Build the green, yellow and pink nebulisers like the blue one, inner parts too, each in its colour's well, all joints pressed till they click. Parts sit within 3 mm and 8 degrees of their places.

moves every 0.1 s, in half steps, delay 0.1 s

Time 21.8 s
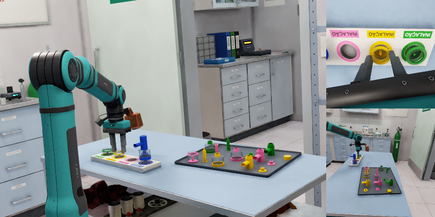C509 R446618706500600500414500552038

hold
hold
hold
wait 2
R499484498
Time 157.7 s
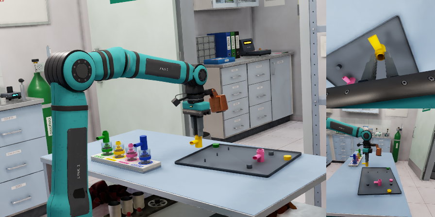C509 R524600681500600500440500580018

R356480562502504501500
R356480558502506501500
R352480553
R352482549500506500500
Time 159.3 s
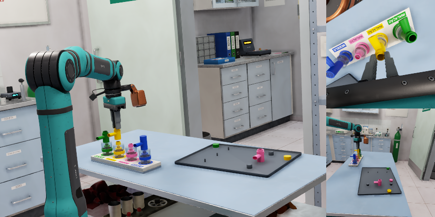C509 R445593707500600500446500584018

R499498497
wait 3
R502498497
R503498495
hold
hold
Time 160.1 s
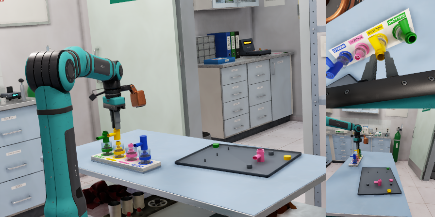C509 R445593707500600500446500584018

hold
hold
R499506497
R499516497
R499526497
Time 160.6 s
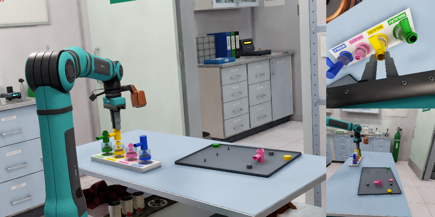C509 R446593706500600500446500584018

R499530497
R501532498500500500500
R501532498
R499534497
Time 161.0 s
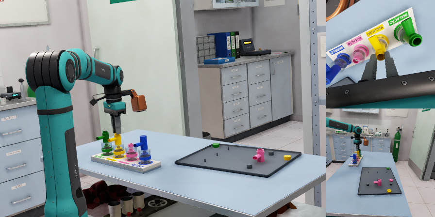C509 R446598706500600500446500584019

R499542497
R500546500
R500546500
R500548500
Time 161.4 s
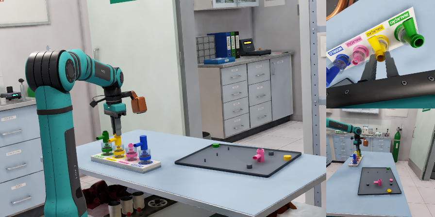C509 R446599706500600501446499584020

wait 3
R500540500
R500532500
R500518500
R500504500
R498496499
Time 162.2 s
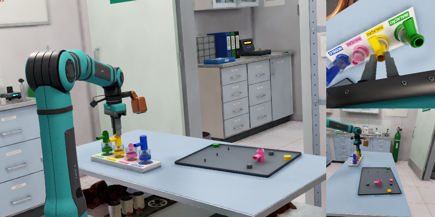C509 R446599706500600500446500584020

R499490497
R499488497
hold
hold
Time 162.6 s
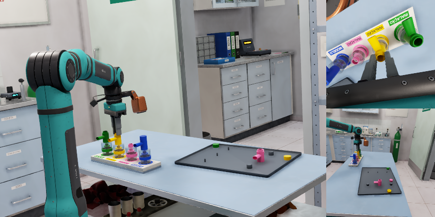C509 R446599706500600500446500584019

hold
R499496497
hold
R499498497
R499502497
R499506497
R499506497
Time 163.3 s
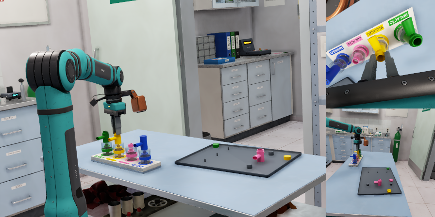C509 R446598706500600500446500584019

R501502498500500500513
hold
R501500498
hold
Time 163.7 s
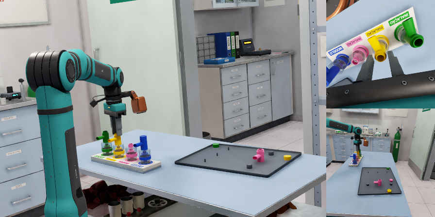C509 R446599706500600500446500584032

hold
hold
R499484497
R502470497
R519452493
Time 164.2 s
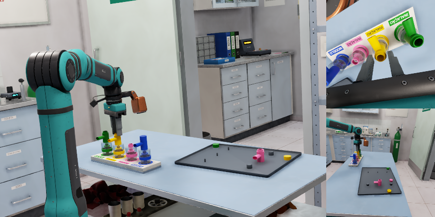C509 R446599706500600500446500584032

R542442486
R576448477500498500500
R606460468500498500508
R626480462500496500500
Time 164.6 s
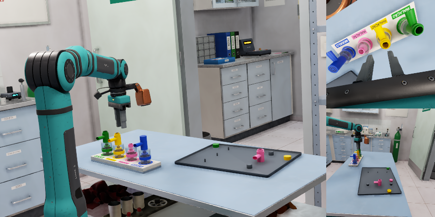C509 R453591704500600500446500584032

R636494460
R638506457500496500500
R640512456500496500500
R640518456499496497500
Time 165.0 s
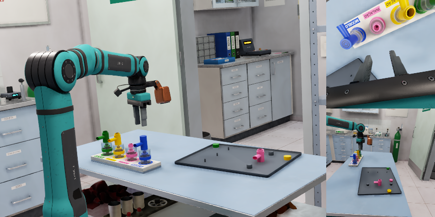C509 R474590699499600500444499583040

R640520457499496497500
R640522458499496497500
R641524459499496497500
R641526459498496499500
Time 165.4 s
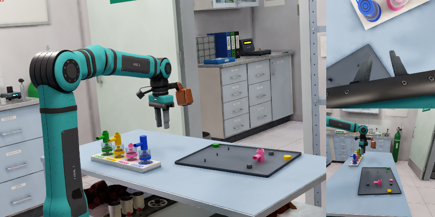C509 R496593692499600500442500582040

R639526459500494500500
R638526459
R639524458501496498500
R638524458500496497500
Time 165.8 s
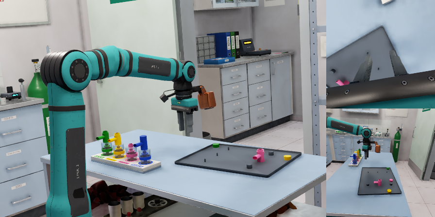C509 R518598686499600500440499580040

R638526459500496497500
R639526459500496497500
R640526459498496499500
R640524459498496499500
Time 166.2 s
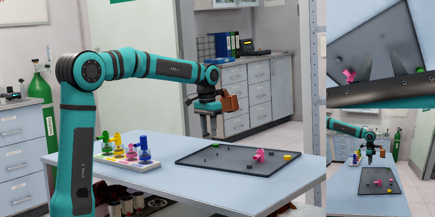C509 R540602680500600500439500579040

R639524459498496499500
R636524460501496498500
R635524459501496498500
R628522462
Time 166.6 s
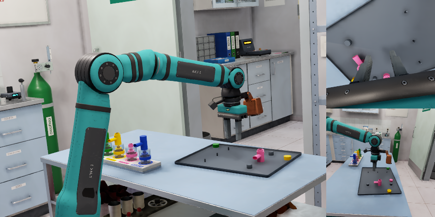C509 R562606674499600500437500578040

R616520466
R590516473498498499500
R563510480
R535504490
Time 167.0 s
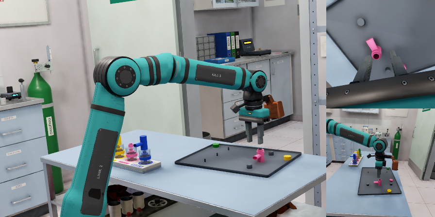C509 R580609668499600500436499577040

hold
hold
hold
hold
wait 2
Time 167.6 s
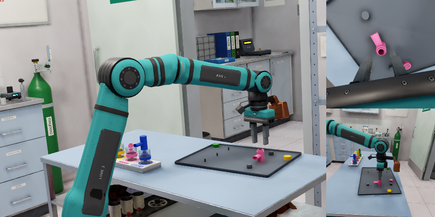C509 R583610668500600500436500577040

R496496502
hold
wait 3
R497504500
R496514499
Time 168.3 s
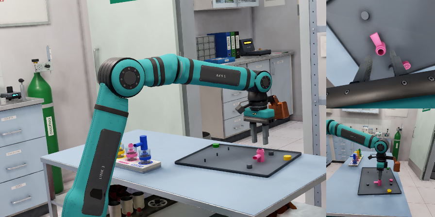C509 R583610668500600500436500577040

R497524500
R497532500
R497530500
R497524500
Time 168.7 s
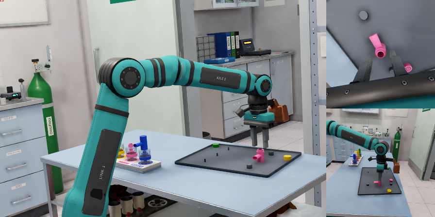C509 R583614668500600500436500577040

R497514500
hold
hold
hold
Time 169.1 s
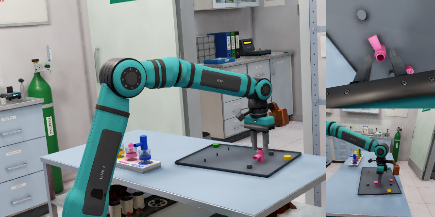C509 R583617668500600500436500577040

hold
R498498499501500498474
hold
hold
R497496500
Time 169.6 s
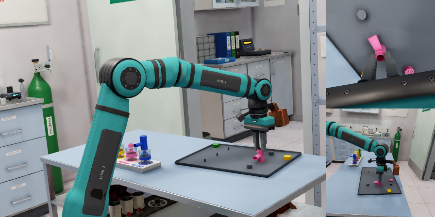C509 R583617668500600500436500577019

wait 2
R497484500
R497470500
R489454507
R477446518
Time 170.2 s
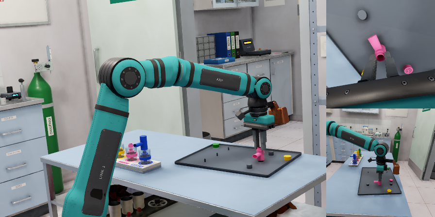C509 R583615668500600500436500577019

R452448538
R427452559500502500500
R403460575
R388466584500504500500
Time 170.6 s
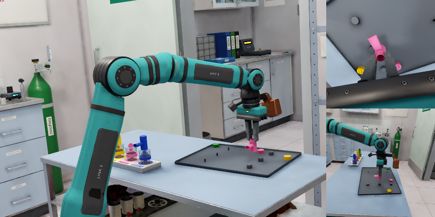C509 R576607674501600500436500577019

R379472584
R372474581500504500500
R367476572502504501500
R362476566502506501500
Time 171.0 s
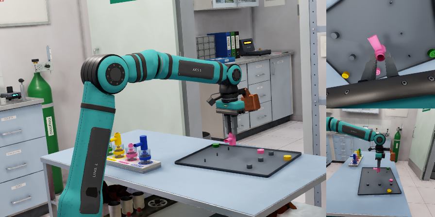C509 R557603687501600500438501578019

R359478559
R357480553500504500500
R353480544499504502500
R352480536500504503500
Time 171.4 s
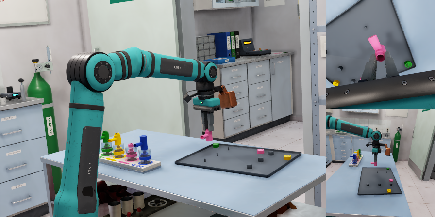C509 R535600697501600500440501580019

R351480525502506501500
R349480515
R348480505500506500500
R348480499
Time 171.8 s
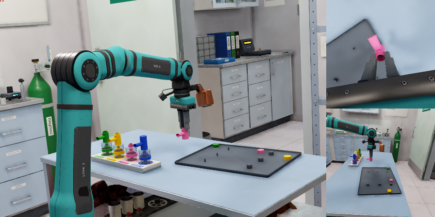C509 R512597701501600500442500581019

R349480491500504503500
R349482482500504503500
R351482473502504501500
R353484467500504500500
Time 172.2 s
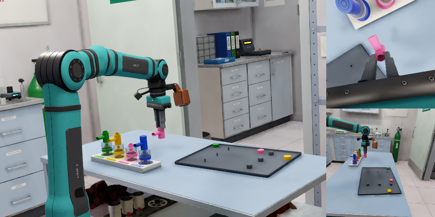C509 R488594700501600500444500583019

R362486462500504500500
R374488462
R403494465
R432498472
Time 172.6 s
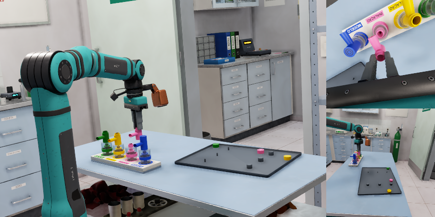C509 R466593695501600500445501584019

R460502484
hold
hold
hold
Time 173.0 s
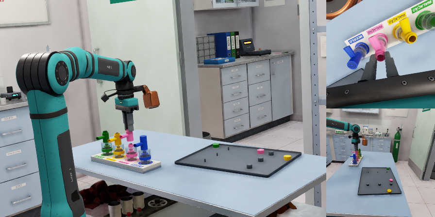C509 R459593693501600500445500584019

hold
hold
hold
R502498497
R503498495
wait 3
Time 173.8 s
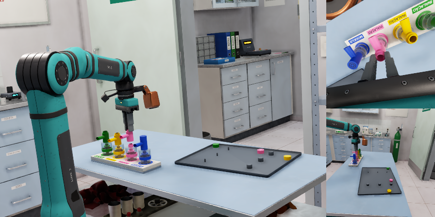C509 R460593692501600500445500584019

hold
R499506497
R499516497
R498524499
R500530500
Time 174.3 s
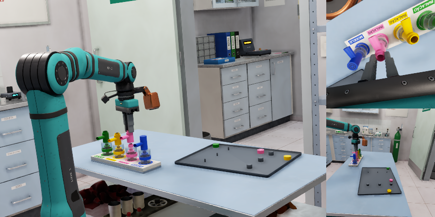C509 R460595692501600500445500584019

R500532500
R499534497
R499532497
R499536497
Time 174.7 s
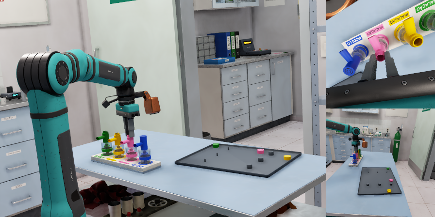C509 R460599692501600500445500584019

R500542500
R501548498
hold
hold
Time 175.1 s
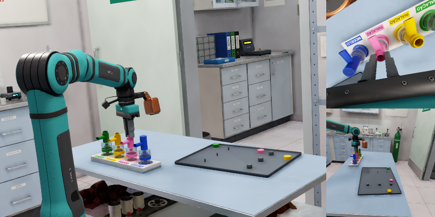C509 R460599692501600501445500584019

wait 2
R500540500
R500532500
R500518500
R498504499
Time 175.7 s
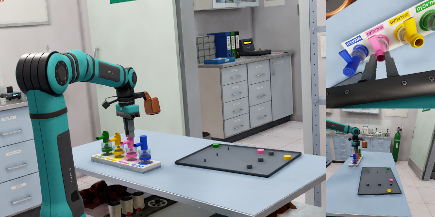C509 R460599692501600501445500584019

R498496499
R499488497
R499488497
hold
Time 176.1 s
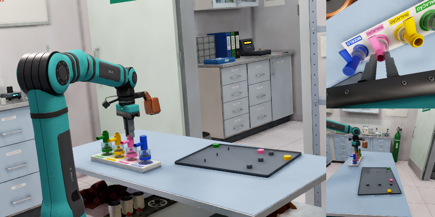C509 R460599692500600500445501584019

hold
hold
hold
R499502497
R499506497
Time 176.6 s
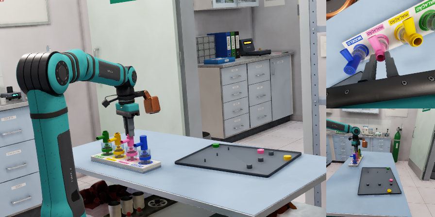C509 R460598692501600500445500584019

hold
R498502499500500500513
hold
hold
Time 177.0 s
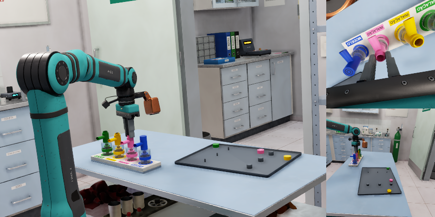C509 R460599692501600500445500584032

R501498498
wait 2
R499486497
R503474499
R519462508
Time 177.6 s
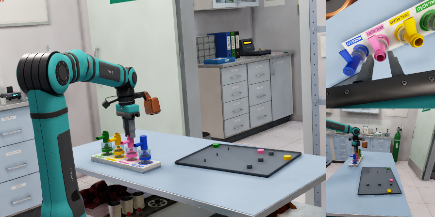C509 R460599692501600500445501584032

R541460517500502500505
R573470531
R599484542500504500500
R620500550500506500500
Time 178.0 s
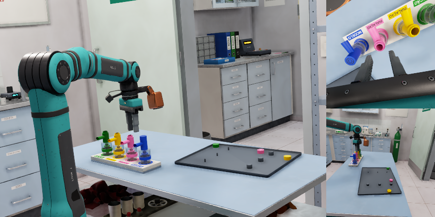C509 R465594695500600500446500584037

R627512554500506500500
R629518557500506500500
R630522556500506500500
R630526555500508500500
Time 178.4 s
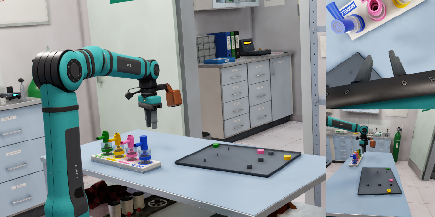C509 R484595703500600500449500586037

R630528556
R629530556501506498500
R629530556501506498500
R629532556501508498500
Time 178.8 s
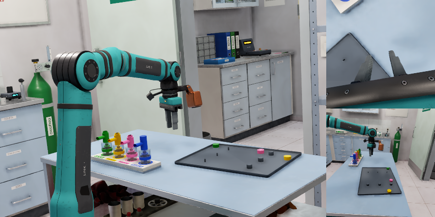C509 R505599713499600499452500587037

R629532556
R631532556501506498500
R629530555501506498500
R621528553501506498500
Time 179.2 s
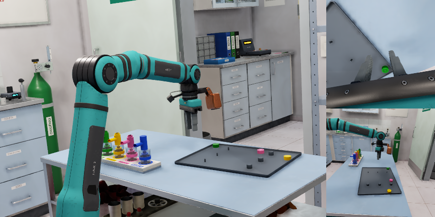C509 R525604722500600500455500589037

R608526547
R585520537500504500500
R559512524
R534506512
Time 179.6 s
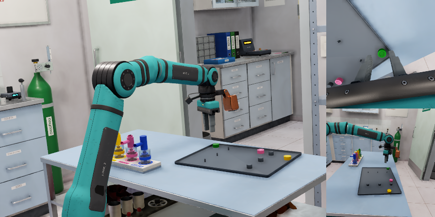C509 R543609730500600500457500590037

R515500505
hold
hold
hold
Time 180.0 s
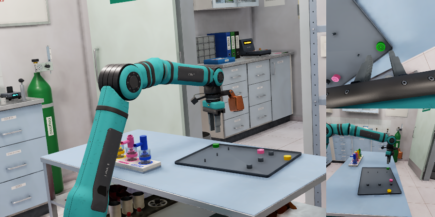C509 R548610732500600500458500591037

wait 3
R498498499
hold
hold
R498498499500508500496
R498496499500518500500
R499496497501538498500
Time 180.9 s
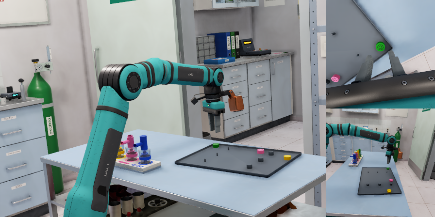C509 R548610732500600500459500591033

R499496497501556498500
R499498497500574500500
R499498498500586500500
R498498498500592500500
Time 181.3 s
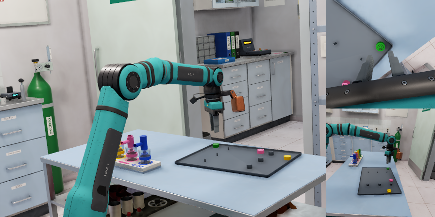C509 R548610732500600500484500599033

R498498498500592500500
R498496498500588500500
R500498498500582500500
R499498498500566500500
